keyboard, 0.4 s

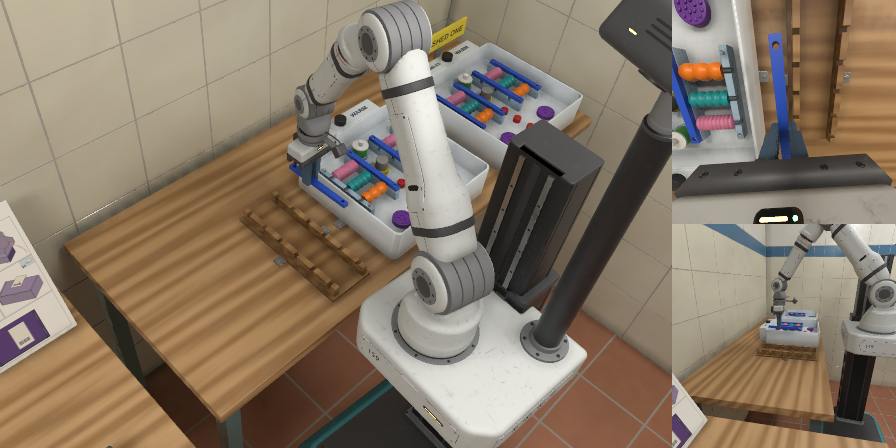R 15 1117 1125, 0 100 -1, -68 -1 -73, 13. Base. Camera 1255, 5 75 66, 100 -7 0

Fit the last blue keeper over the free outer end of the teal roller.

> d60 f23 w50 e2 x13
